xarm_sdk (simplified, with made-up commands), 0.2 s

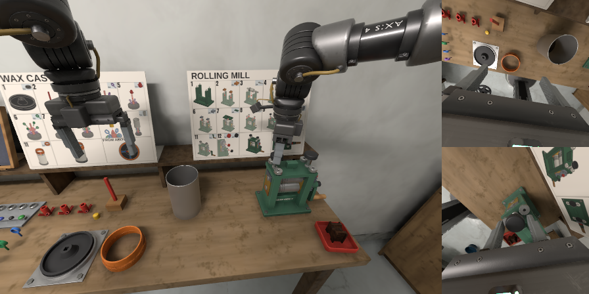R 534 -218 220, 0 0 -100, 91 -41 0, 48. L 486 227 293, 0 0 -100, 0 -100 0, 110. Base. Camera 140 -8 498, 85 -8 -52, -10 -100 0
right.set_servo_cartesian([533.9, -218.1, 219.6, 179.9, 0.0, 65.8])
right.set_gripper_position(370)
left.set_servo_cartesian([485.7, 227.2, 292.9, 180.0, 0.0, 0.0])
left.set_gripper_position(850)
base.move(0.0, 0.0, 0.0)

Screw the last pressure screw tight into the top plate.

right.set_servo_cartesian([534.1, -218.1, 219.4, 179.9, 0.0, 99.3])
left.set_servo_cartesian([485.9, 226.9, 292.6, 180.0, 0.0, 0.0])
